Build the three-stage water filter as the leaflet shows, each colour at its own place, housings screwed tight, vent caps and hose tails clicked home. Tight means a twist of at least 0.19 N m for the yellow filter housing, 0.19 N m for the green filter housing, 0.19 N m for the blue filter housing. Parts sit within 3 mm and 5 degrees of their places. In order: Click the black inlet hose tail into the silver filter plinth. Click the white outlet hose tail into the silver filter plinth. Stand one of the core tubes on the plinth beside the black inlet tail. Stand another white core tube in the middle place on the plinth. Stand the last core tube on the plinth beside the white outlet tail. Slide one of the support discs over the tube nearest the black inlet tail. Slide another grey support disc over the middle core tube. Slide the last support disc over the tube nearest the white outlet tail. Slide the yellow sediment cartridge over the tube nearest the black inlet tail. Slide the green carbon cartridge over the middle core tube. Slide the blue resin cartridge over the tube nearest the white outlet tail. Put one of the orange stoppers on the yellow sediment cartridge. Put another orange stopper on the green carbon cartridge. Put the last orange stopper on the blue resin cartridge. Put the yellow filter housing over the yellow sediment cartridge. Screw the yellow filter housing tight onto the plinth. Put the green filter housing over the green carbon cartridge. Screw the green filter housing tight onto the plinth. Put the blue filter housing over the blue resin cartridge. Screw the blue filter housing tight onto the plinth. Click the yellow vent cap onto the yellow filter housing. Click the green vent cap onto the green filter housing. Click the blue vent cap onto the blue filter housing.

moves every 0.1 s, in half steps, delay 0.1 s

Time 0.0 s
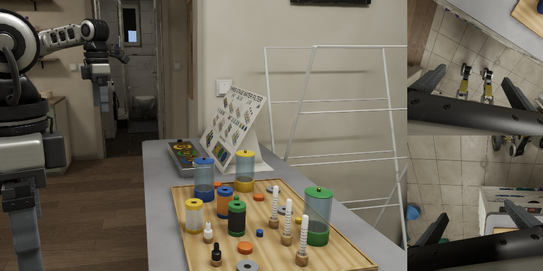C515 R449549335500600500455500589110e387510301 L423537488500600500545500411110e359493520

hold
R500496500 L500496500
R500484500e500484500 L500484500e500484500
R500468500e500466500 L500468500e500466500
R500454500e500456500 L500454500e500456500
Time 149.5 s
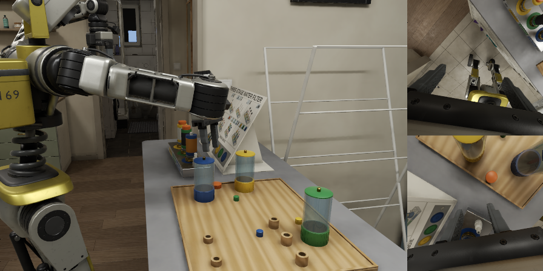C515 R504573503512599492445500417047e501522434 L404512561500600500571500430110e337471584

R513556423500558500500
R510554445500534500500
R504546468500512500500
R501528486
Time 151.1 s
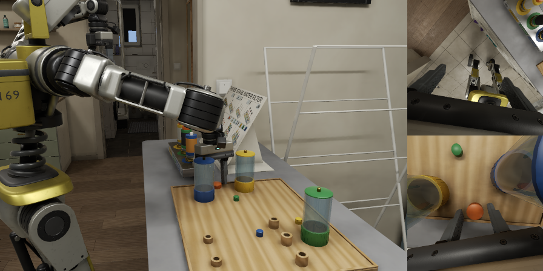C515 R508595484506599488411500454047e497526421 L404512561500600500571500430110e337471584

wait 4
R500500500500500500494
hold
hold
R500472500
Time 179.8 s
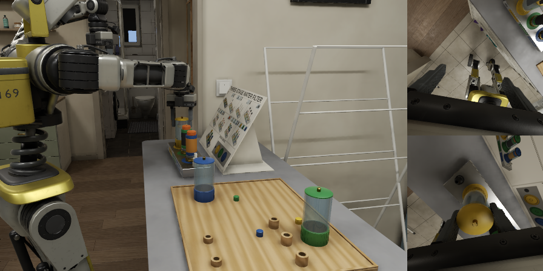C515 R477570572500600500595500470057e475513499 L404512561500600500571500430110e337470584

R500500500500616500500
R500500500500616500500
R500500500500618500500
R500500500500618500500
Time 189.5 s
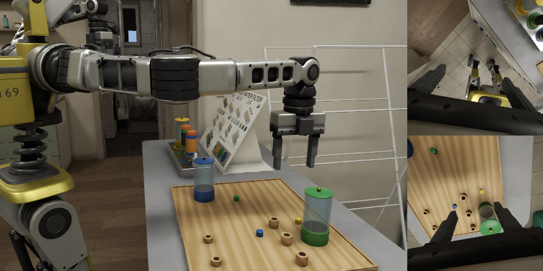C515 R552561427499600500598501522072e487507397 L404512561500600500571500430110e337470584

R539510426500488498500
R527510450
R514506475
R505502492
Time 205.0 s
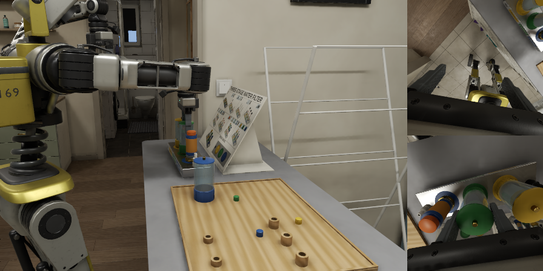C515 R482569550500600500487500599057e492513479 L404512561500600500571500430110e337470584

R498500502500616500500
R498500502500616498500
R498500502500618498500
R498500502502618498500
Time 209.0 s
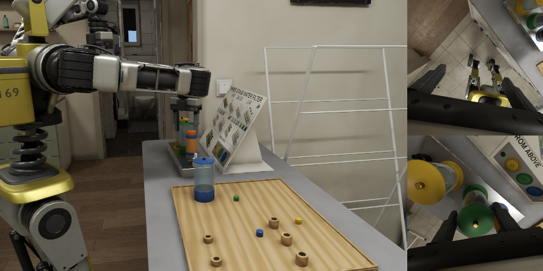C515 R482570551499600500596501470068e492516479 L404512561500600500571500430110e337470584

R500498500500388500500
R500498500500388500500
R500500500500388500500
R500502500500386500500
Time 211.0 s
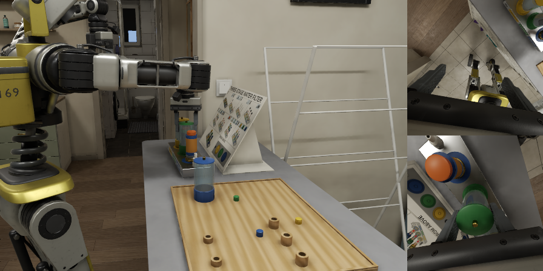C515 R482570551500600500400500510057e492512479 L404512561500600500571500430110e337470584

R500500500500592500500
R500500500500612500500
R500500500500616500500
R498500500500618500500
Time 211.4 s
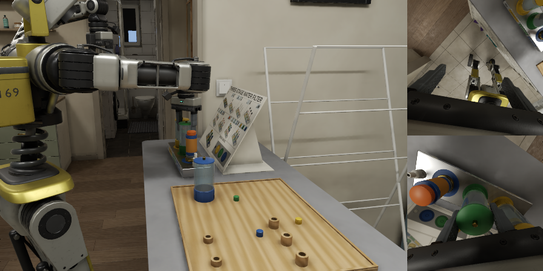C515 R482570551500600500429500570057e492513479 L404512561500600500571500430110e337470584

R498500500500618500500
R498500502500616500500
R498500502500616498500
R498500502500616498500
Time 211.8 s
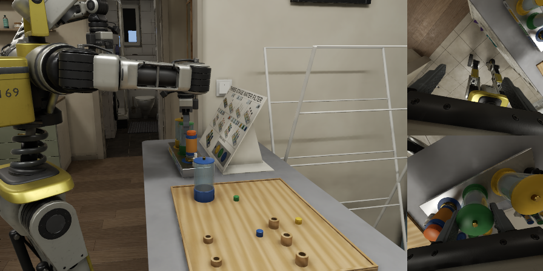C515 R482570550500600500508500600057e492514479 L404512561500600500571500430110e337470584

R498500502500616500500
R498500502500616500500
R498500502500618500500
R500500502500618500500
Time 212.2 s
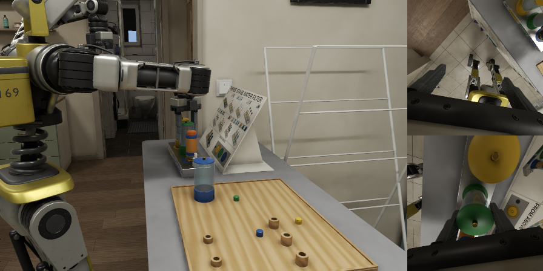C515 R482570550500600500582500557057e492515479 L404512561500600500571500430110e337470584

R500500502500616500500
R500500502500616498500
R500500502500616498500
R500500502500616498500
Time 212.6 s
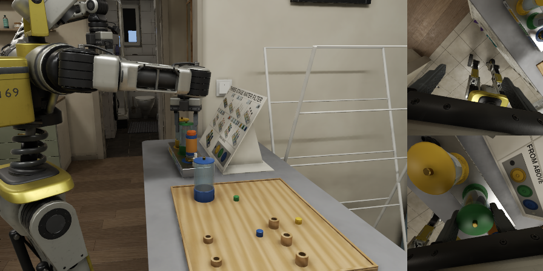C515 R482570550499600500597501474057e492516479 L404512561500600500571500430110e337470584

R500500502500618498500
R500500502500618498500
R500500502500616498500
R500500502500616498500
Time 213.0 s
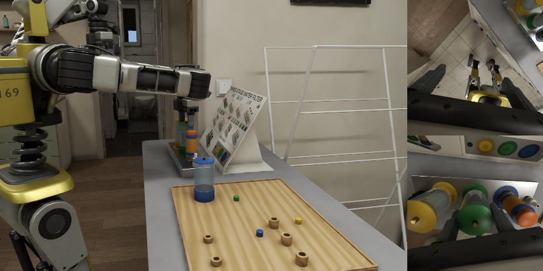C515 R482570550500600500541500409057e492517479 L404512561500600500571500430110e337470584

R500500502500618500500
R500500502500618500500
R500500502500616500500
R500500500500616500500e500498502
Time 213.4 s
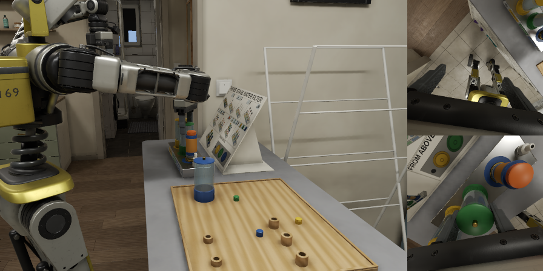C515 R482570551500600500456500410057e491519479 L404512561500600500571500430110e337470584

R500500500500608500500
R500500500500568500500
R500500500500526500500
hold
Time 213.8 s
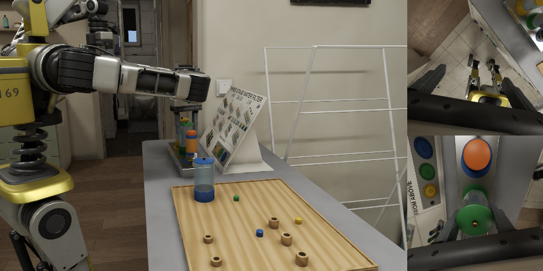C515 R482570551500600500412500453057e491519479 L404512561500600500571500430110e337470584

hold
R500500500500500500511
hold
hold
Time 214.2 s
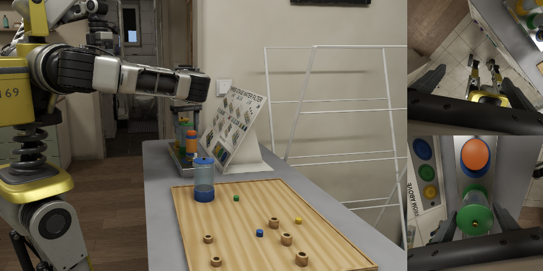C515 R482570551500600500412500453068e491519479 L404512561500600500571500430110e337470584

hold
R500500500500492500500
R500500500500452500500
R500500500500410500500
R500500500500392500500
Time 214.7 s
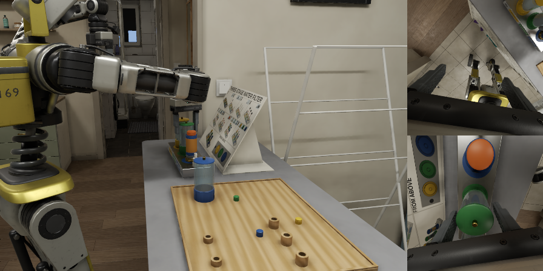C515 R482570551500600500420500441068e491519479 L404512561500600500571500430110e337470584

R500500500500388500500
R500500500500388500500
R500500500500388500500
R500500500500388500500
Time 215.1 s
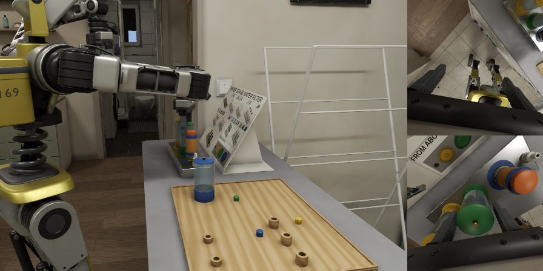C515 R482570551500600500489500401068e492517479 L404512561500600500571500430110e337470584

R500500500500386500500
R500500500500386500500
R500500500500388500500
R500500500500388500500
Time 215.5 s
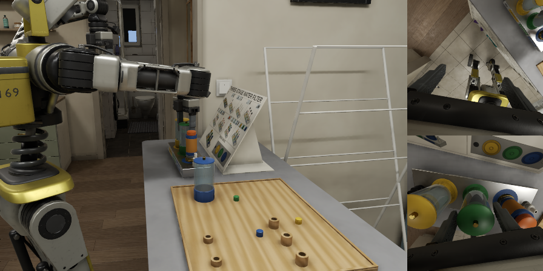C515 R482570551500600500568500426068e492516479 L404512561500600500571500430110e337470584

R500500500500388500500
R500500500500388500500
R500500500500388500500
R500500500500388500500
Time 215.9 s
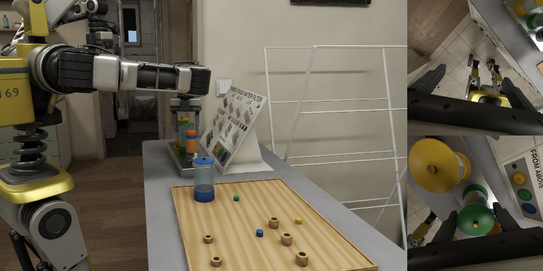C515 R482570551500600500600500502068e492515479 L404512561500600500571500430110e337470584

R500500500500392500500
R500500500500412500500
R500500500500438500483
R500500500498468500500
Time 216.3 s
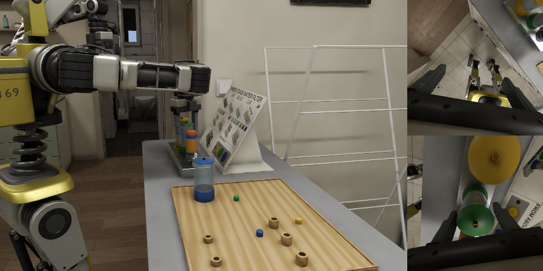C515 R482570551500600500571500571068e492514479 L404512561500600500571500430110e337470584

hold
hold
R500500500500506500493
R500500500500542500504
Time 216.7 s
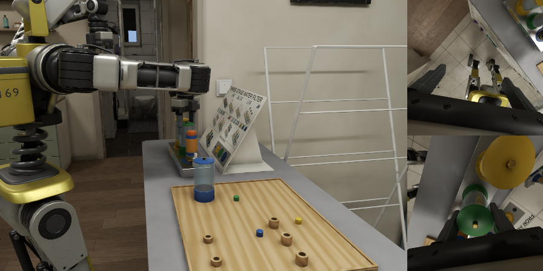C515 R482570551500600500560500580057e492514479 L404512561500600500571500430110e337470584

R500500500500580500500
R500500500500596500500
R500500500500598500500
R500500500500598500500
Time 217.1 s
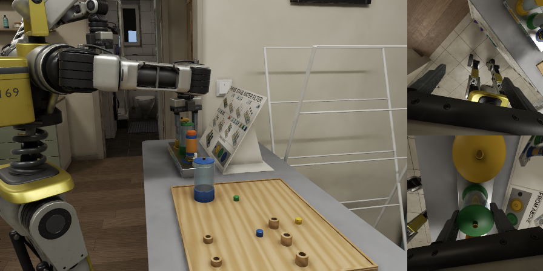C515 R482570551500600500591500542057e492514479 L404512561500600500571500430110e337470584

R500500500500598500500
R500500500500598500500
R500500500500598500500
R500500500500600498500
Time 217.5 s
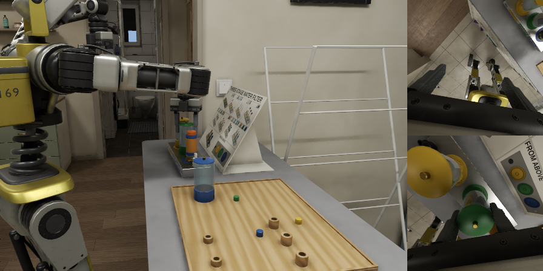C515 R482570551500600500596500470057e492515479 L404512561500600500571500430110e337470584

R500500500500598498500
R498500500500586498500
R498500500500572498500
R498500500500560500500
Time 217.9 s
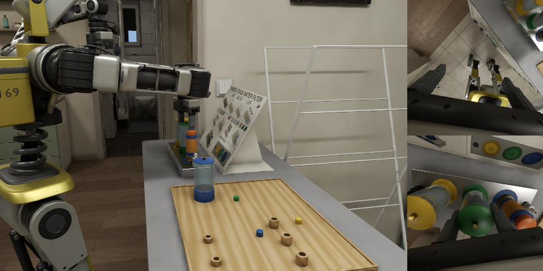C515 R482571551500600500554500416057e492517479 L404512561500600500571500430110e337470584

R498500500500548500500
R498500502500532500500
R500500502
hold
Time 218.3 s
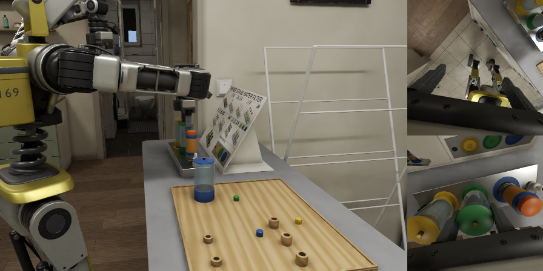C515 R482571550500600500524500403057e492517479 L404512561500600500571500430110e337470584

R500500502500504500500
hold
R500500502500504500513
hold
R500500500
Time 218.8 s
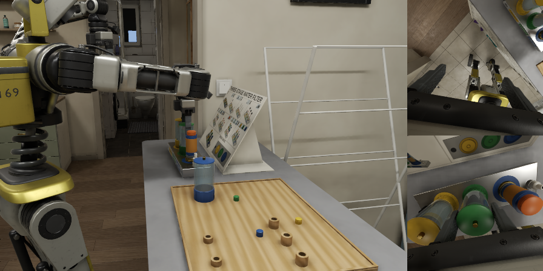C515 R482571551500600500522500403070e492517479 L404512561500600500571500430110e337470584

R500500498500500500500
hold
R500500500
hold
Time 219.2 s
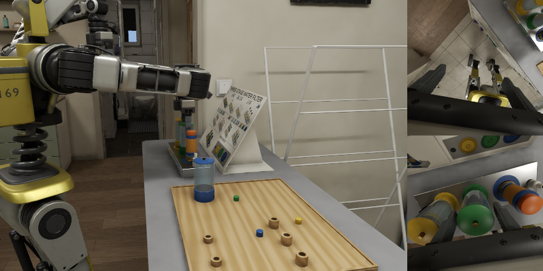C515 R482571551500600500522500402069e492517479 L404512561500600500571500430110e337470584

hold
R500462500
R500426498500498500500
R503420486500486500500
R506438472500472500503
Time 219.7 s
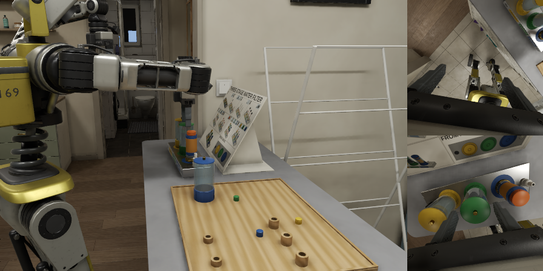C515 R482560550500600500524500403069e492513479 L404512561500600500571500430110e337470584

R509464455500452500500
R510486439500436500500
R513500429498428500500
R513506427498424500500
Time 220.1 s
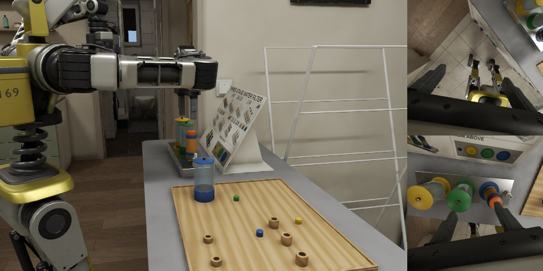C515 R484554539500600501559500419072e497510471 L404512561500600500571500430110e337470584

R513508429498424502500
R513506429500424502500
R513506429500424500500
R513506429498424500500
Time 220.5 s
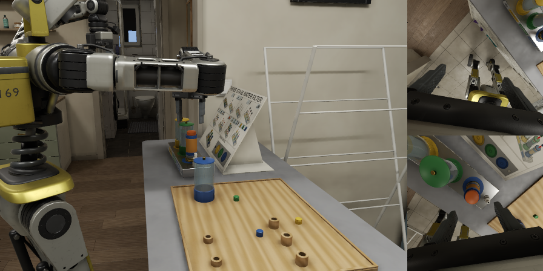C515 R487555523500600501594500465072e501511455 L404512561500600500571500430110e337470584

R513508429498424500500
R513508429500424500500
R513506429500424500500
R513506429498424502500
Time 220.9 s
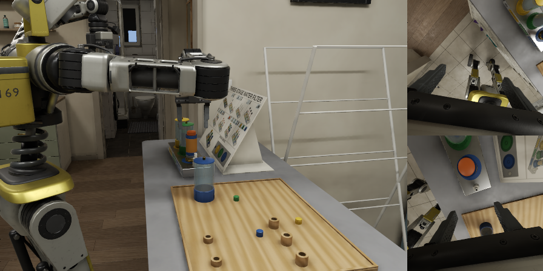C515 R490557508500600501598499521072e502511439 L404512561500600500571500430110e337470584

R513506429498424502500
R513506429498424500500
R513506429500424500500
R513508429500424500500
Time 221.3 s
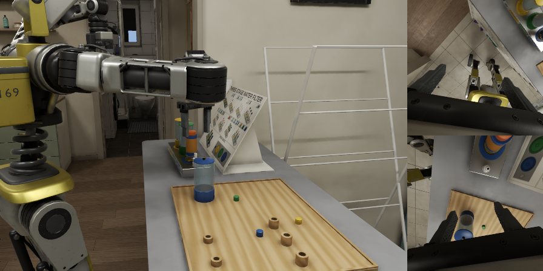C515 R493558492500600500571500571072e500511422 L404512561500600500571500430110e337470584

R515508429498424500500
R515508429498424500500
R513508429500426500500
R511510429500432500500
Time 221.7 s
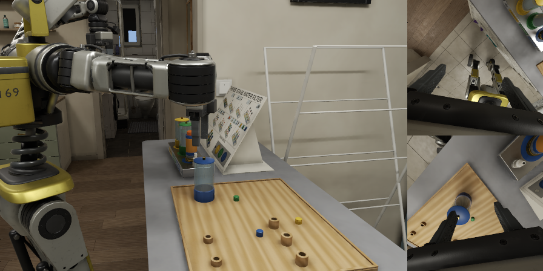C515 R496560476500600500521500598072e493509406 L404512561500600500571500430110e337470584

R510518441498458500500
R509522457
R505516478
R501504492
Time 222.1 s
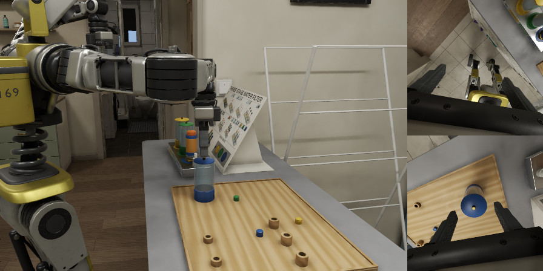C515 R499563465500600500496500600072e485507395 L404512561500600500571500430110e337470584

hold
hold
R502522502500500502500
R502542502
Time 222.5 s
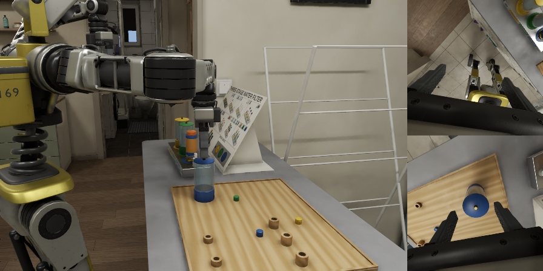C515 R498564464500600500496500600072e484507394 L404512561500600500571500430110e337470584

R500552500
R500550500
R500538500
R500524500
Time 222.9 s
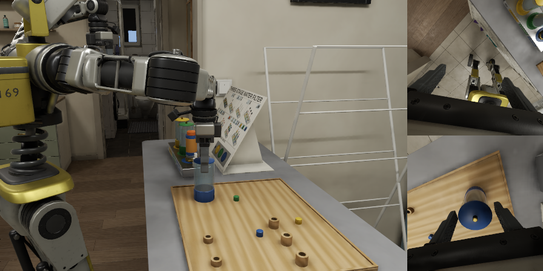C515 R499575465499600500496500600072e485508395 L404512561500600500571500430110e337470584

R500512500
hold
hold
R500498500500500500477
hold
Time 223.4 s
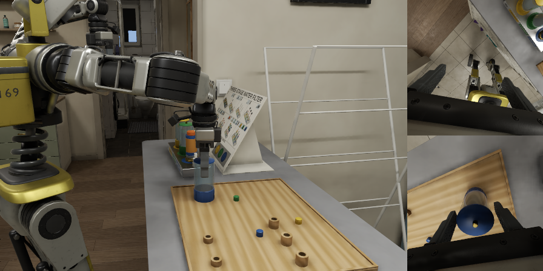C515 R499577465499600500496500600072e486508395 L404512561500600500571500430110e337470584

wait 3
R500500500500500500492
hold
hold
R500470500
R500442504500498500500
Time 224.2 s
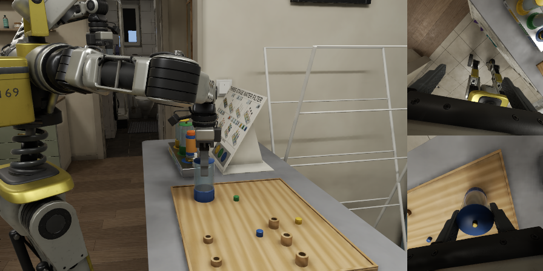C515 R499577465499600500496500600057e486508395 L404512561500600500571500430110e337470584

R497434520500488500500
R494438536500478500500
R493448548500470500500
R492458554500466500500e535500548
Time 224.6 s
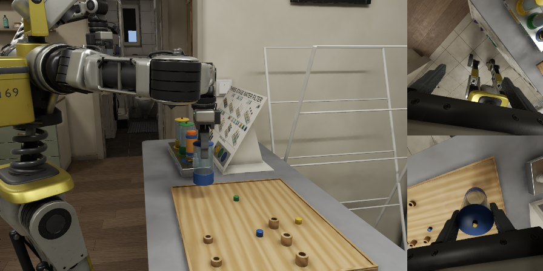C515 R498564469500600500488500599057e487508397 L404512561500600500571500430110e337470584

R490464557500464500500e536496555
R490468557500464500500
R490470557500466500500
R492468558502466500500
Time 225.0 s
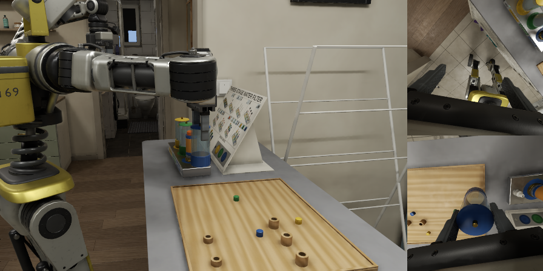C515 R496556481500600499462500592057e495508409 L404512561500600500571500430110e337470584

R490468555500464500500
R490468555500464500500
R490470557500466500500
R492470558500466500500
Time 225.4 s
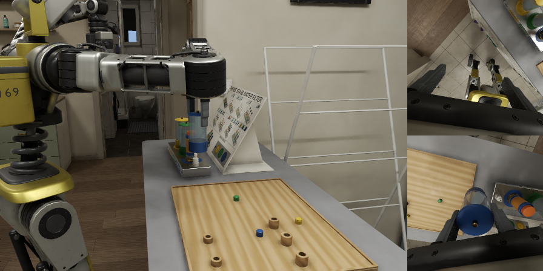C515 R494549493500600500438500579057e500508423 L404512561500600500571500430110e337470584

R492470556500466500500
R490470555502464500500
R490472555502464500500e504472556 Le500500500
R490474557500466500500e500464558
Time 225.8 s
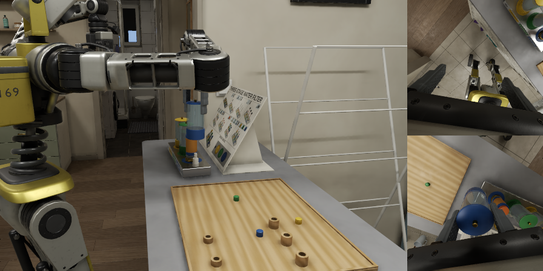C515 R492542505500600500420500560057e502506437 L404512561500600500571500430110e337470584

R490478557500466500500
R490486555500464500500
R492492556500466500500
R492500554502470500500
